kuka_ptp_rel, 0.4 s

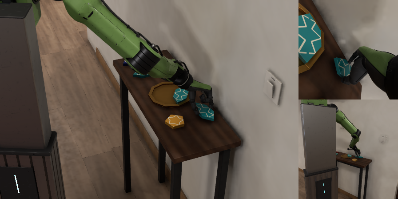R joints -23 49 70 -50 66, 217 -652 32, -34 -27 -90, 56 -83 3, 32, tips 15 14 124, 16 79 125, 6 44 66, -10 41 58. Torso joints 901. Base. Camera -1337 -526 1209, 81 5 -59, 6 -100 0

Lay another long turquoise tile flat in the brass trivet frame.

PTP_REL {A1 -8.54, A2 4.67, A3 8.65, A4 10.41, A5 -6.43}
GRIP(17.0)
SET_thumb({thumb_x -0.4, thumb_y -5.5, thumb_z 1.5})
SET_index({index_x -1.0, index_y 4.5, index_z 1.2})
SET_middle({middle_x 0.0, middle_y 1.0, middle_z -2.3})
SET_ring({ring_x 0.0, ring_y 1.0, ring_z -1.1})
